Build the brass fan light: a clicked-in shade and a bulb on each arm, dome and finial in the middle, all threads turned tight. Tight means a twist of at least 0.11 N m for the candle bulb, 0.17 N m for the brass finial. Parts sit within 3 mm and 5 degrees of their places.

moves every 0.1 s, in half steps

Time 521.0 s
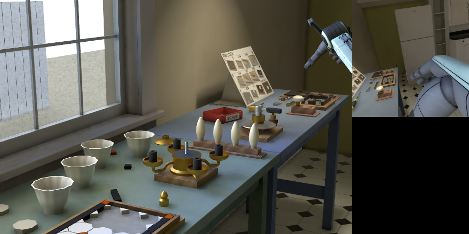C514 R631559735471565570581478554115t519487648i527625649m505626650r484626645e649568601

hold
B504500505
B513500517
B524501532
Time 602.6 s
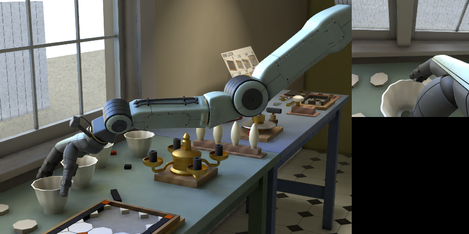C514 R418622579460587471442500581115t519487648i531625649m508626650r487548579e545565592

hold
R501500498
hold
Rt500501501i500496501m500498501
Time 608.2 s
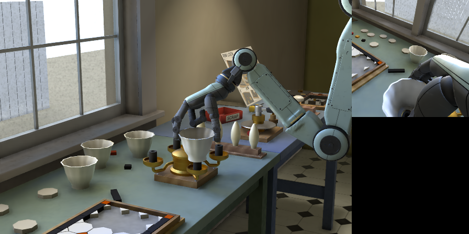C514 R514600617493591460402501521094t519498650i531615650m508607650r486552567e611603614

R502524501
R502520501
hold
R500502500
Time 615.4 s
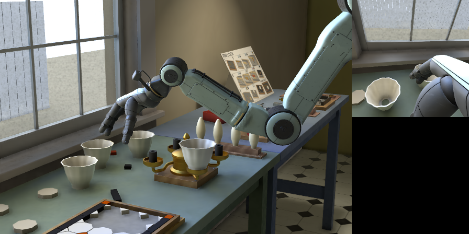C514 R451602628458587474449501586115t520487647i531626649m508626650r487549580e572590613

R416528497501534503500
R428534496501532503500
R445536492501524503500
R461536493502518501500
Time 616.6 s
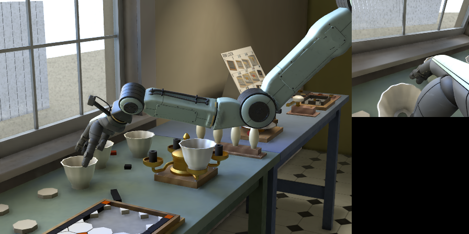C514 R429618626452587487474500597115t520487647i531625649m508626650r487549580e554577607

R486526496
R491520496
R494510498
hold
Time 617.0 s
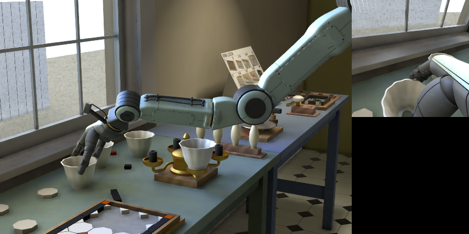C514 R427622625452587487474500597115t520487647i531625649m508626650r487549580e552575607

hold
hold
R500500500t500509501i500497501m500496500
R498502499t500512501i500493501m500493500
Rt500513501i500490501m500491500
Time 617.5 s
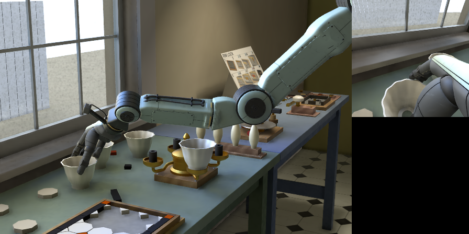C514 R426623625452587487474500597107t520495648i531621650m508622650r487549580e552574607

Rt500511500i500490499m500490500
Rt500501500i500503499m500490500
Ri500504500m500489500
Rt500512501i499491502m500497500
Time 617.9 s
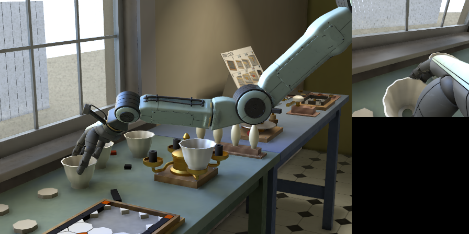C514 R426623625452587487474500597099t520498648i531621649m508611650r487549580e552574607

Rt501536499i499479502m500490499r500500497
Rt502553493i498473501m500480498r500500496
Rt504557490i498470501m500475497
Ri498469501r500500497
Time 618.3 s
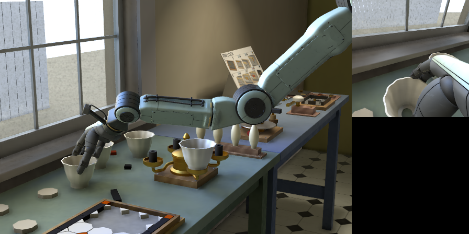C514 R426623625452587487474500597090t519505648i531618649m508612650r487549576e552574607

Rt504552490i498468501m500474496r500500497
Rr500500497
R500496500r500501497
R500488500
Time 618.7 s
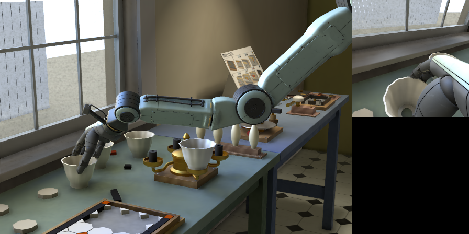C514 R426623625452587487474500597090t519506648i531618649m508612650r487549572e552574607

R500474500r500501497
R502454501
R502442501r500501497
R500460500
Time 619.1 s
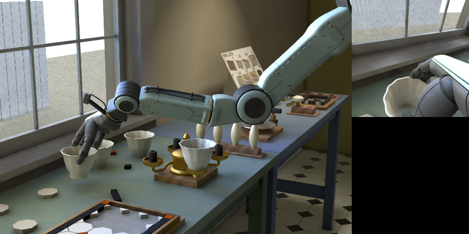C514 R426614625452587487474500597090t519506648i531618649m508612650r487550569e551574607

R500486500
hold
hold
R530482505501500498500
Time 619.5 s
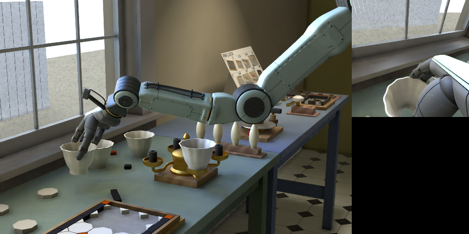C514 R426612625452587487474500597090t519506648i531618649m508612650r487551568e551574607

R560466511502502497500
R581460515502502494500
R592460518502502494500
R596460518502504494500
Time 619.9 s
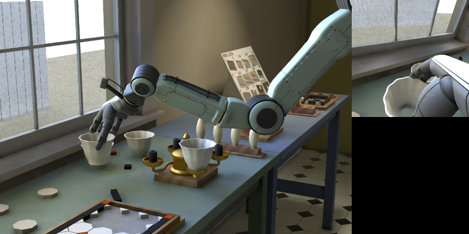C514 R443604628454588489475500597090t519506648i531618649m508612650r487551568e562583608

R598460519503504492500
R598458519501504491500
R599460520501504491500
R599468520503502492500
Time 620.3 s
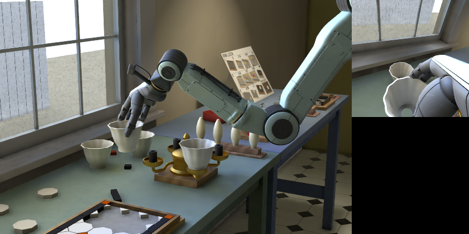C514 R464596632458590491478500598090t519506648i531618649m508612650r487551568e572590609

R593480519503502492500
R568504514500502493500
R538526508502502494500
R514524504
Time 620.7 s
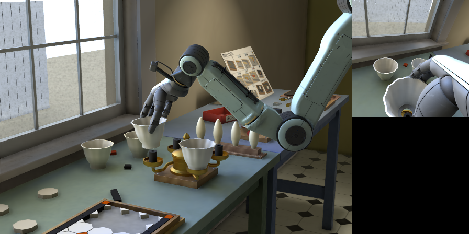C514 R479596635462592493480499598090t519506648i531618649m508612650r487551568e582595610

Rt505552491i497467501r500501499
hold
hold
R502506501498500499500
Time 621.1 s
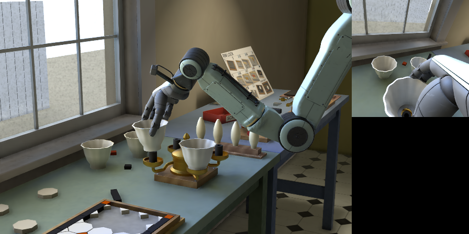C514 R480597635462592493480499598090t520505648i531618649m508612650r487552567e582595610

R502514501
R502522501
R501526498
R501526498
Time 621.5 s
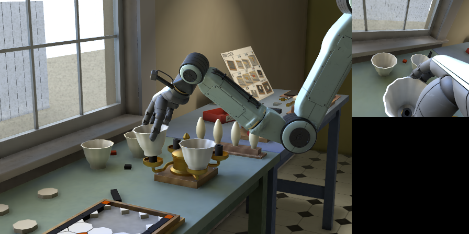C514 R480602635463593492480500598090t520505648i531618649m508612650r487552567e584596610

R500520500
R502512501
hold
R500498500
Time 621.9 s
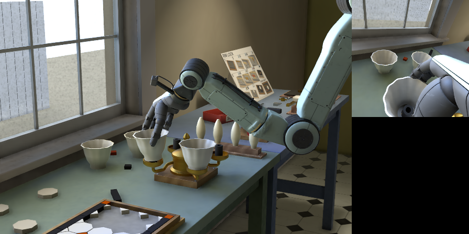C514 R480605635463593492480500598090t520505648i531618649m508612650r487552567e586597610

hold
hold
hold
R502500501
R504502501
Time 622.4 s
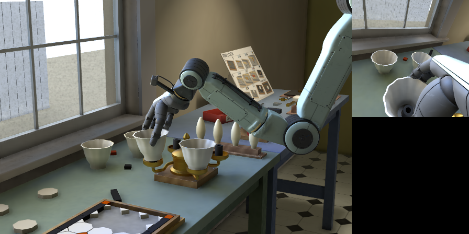C514 R480605635463593493480500598090t520505648i531618649m508612650r487552567e586597610

R504504501
R500504500
R497504501501502503500t503552491
R498504499499502504500
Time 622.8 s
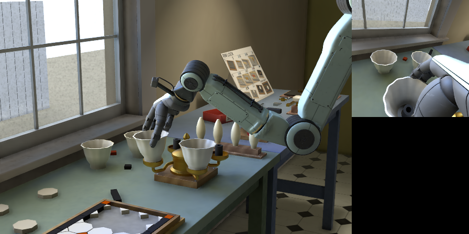C514 R480606636462592493481499598090t520505648i531618649m508612650r487552567e587597610

R504508501499500509500
R511510502498498513500
R511516502498500511500
R506524499
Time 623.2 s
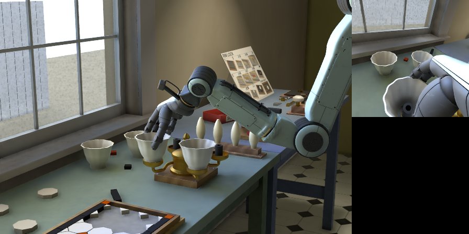C514 R481608636455589492480499598089t519506648i531618649m508611650r487552567e593599610

R501532498
R498536496t505550490i498469501m500476497
R498542496
R496546495
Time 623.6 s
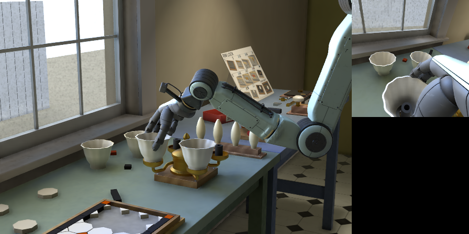C514 R482609636454589494481496598085t521509648i533618649m508610650r486552567e594599610

hold
R495542497
R495528497
R495514497t502548491
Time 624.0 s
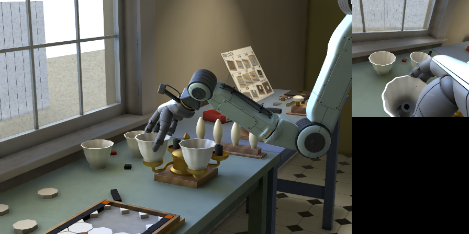C514 R482609636456590496481495598085t521509648i534618649m508610650r487552567e593599609

R496502499
R496492499t503547491i495470501m499478497
R496488499
hold
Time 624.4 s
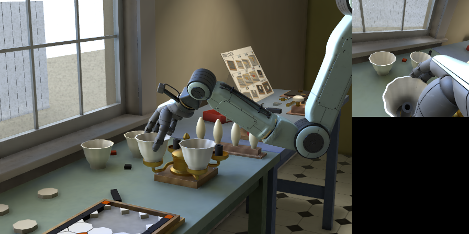C514 R481609636456590496481495598085t518509648i533618649m507610650r487552567e593599609

Rt506546492i497471502m501478497
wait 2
R497494501t503523499i498485502m500489499
R497498501t500500499i500499500m500499500
Rt501500500i500501500m500501500
R498500499t500501500
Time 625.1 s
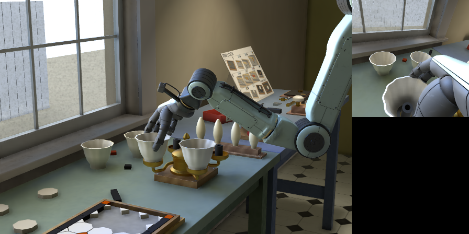C514 R481608636455589494481497598090t517507647i533620649m507611650r487552566e593599610

Rt501501500m500501500
Rt501501500i499500500
Rt501497500i499504500m500504500r500500501
Rt502491500i498503501m501508500r500499505
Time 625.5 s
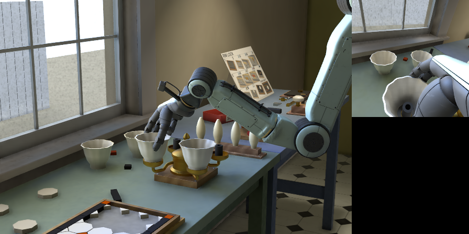C514 R481608636455589492481499598094t517505648i533622649m507614650r487552567e593599610

Rt503484500i498501501m501511500r500496508
Rt502487500i499502500m501509500r500499509
Rt501491500i499501500r500499508
Rt500496500r500500508
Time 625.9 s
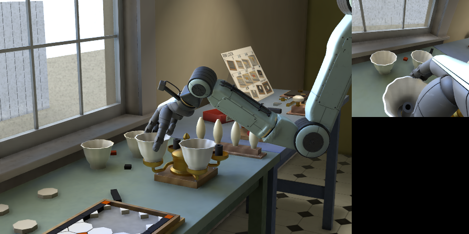C514 R481608636455589492481499598115t520488648i531626649m508625650r487549577e593599610

Rr499500509
R500502500r499501507
R504492501
R511478502r500500504
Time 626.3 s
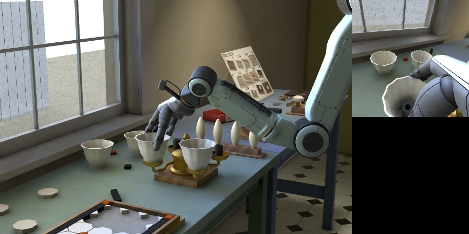C514 R482608636455589492480499598115t520487647i531626649m508625650r486549585e593599610

R518462505r501499497
R524454507r501499494
R521460504r500500494
R513472502r500500497
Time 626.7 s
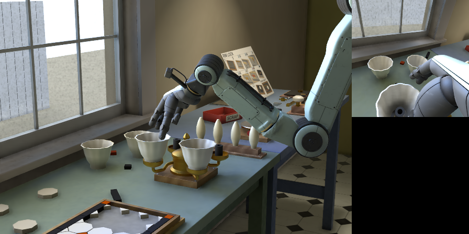C514 R486599637455589492480499598115t520487647i531626649m508625650r487548581e592599610

R507486500
hold
hold
hold
R481488514500502500500
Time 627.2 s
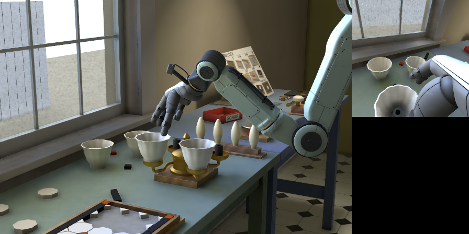C514 R487597637455589492480499598115t520487647i531626649m508625650r487548580e592599610

R458476530499504502500
R440488544499506502500
R430508555499508502500
R425518558501508503500
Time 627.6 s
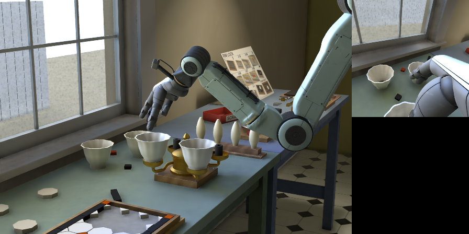C514 R475595646454589493484500599115t520487647i530626649m508625650r487548580e581595614

R425522558501508503500
R425526558501508503500
R425526558499508504500
R425528556499508504500
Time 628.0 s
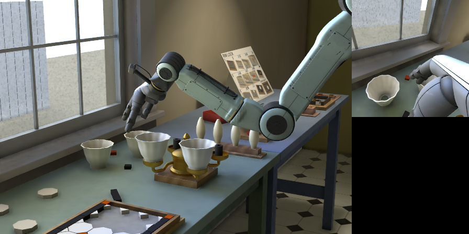C514 R461600657453588495489500599115t520487647i530626649m508625650r487548580e570588619

R426530554499508504500
R430534547502506504500
R437536540502506504500
R452538526501506503500
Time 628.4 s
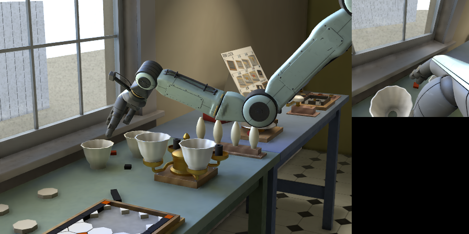C514 R443608670451587497495500600115t520487647i530626649m508625650r487548580e559580623

R469532511501504503500
R484520502
R497506498
R501500498
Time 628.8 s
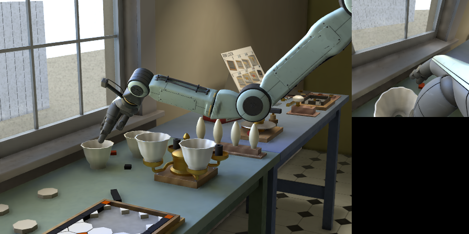C514 R439612671450587498496500600115t520487647i530626649m508625650r487548580e556577624

hold
R498502499
R491516499
R482530498
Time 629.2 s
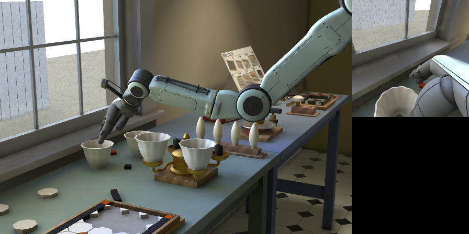C514 R438614671450587498496500600115t520487647i530626649m508625650r487548580e555576624

R478536497
R479536498
R484528499
R490520501
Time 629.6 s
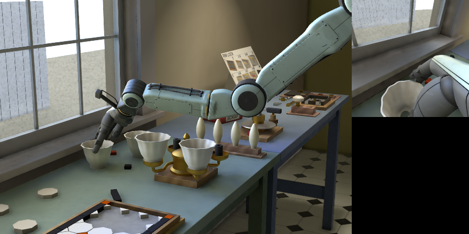C514 R434621671450587498496500600115t520487647i530626649m508625650r487548580e552573624

R494508501
hold
hold
R500502500t500504501i500498501m500499500
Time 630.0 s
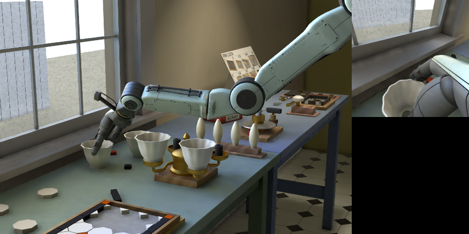C514 R433622671450587498496500600115t520487647i530625649m508625650r487548580e551572624

R498502499t500507501i500495501m500495500
Rt500510501i500492501m500492500
R500500500t500511501i500491500m500490500
Rt500497500i500501500m500490500
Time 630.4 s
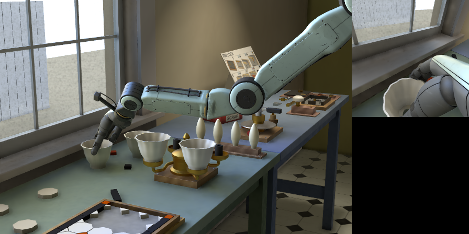C514 R433622671450587498496500600105t520493648i531620649m508615650r487548580e551572624

Rm500489500
Rm501489500
Rt499506502i500495501m500497500r500500499
Rt500528504i499485502m500491499r500500497
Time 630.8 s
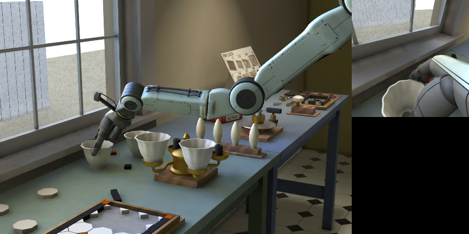C514 R433623671450587498496500600101t519493649i530618651m508607650r487548579e551572624

Rt502549502i499476502m499483497r500500496
Rt502551500i499475502m500476496r500500496
Rt502550498i499474501m500473494r500500496
Rt502550498i499473501r500500497
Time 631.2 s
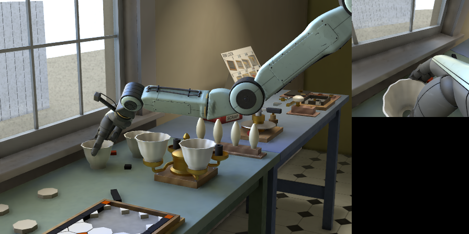C514 R433623671450587498496500600094t520498650i531616651m508607650r487548574e551572624

R500498500m499472495r500500497
R500488500r500501497
R500472500
R500452500r500501497
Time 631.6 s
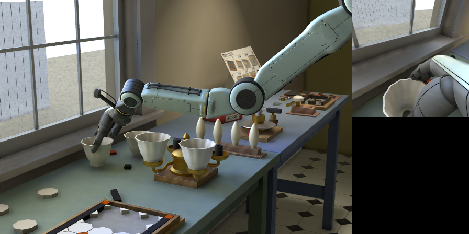C514 R433619671450587498496500600094t520499650i531615651m508607650r487549571e551572624

R501442498
R501460498
R500486500t503549498r500502498
hold
